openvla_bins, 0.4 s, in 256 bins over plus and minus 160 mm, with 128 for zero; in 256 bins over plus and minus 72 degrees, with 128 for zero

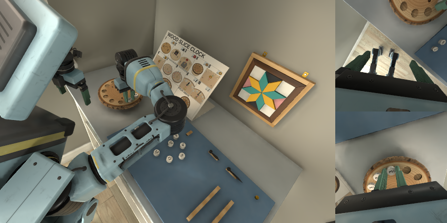R -184 -64 797, -12 67 73, -77 40 -50, 23. L -355 -60 632, -12 68 73, 91 37 -20, 110. Base. Camera 624, 12 -67 -73

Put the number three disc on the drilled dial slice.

128 128 128 128 128 128 83 128 128 128 128 128 128 255 128 128 128
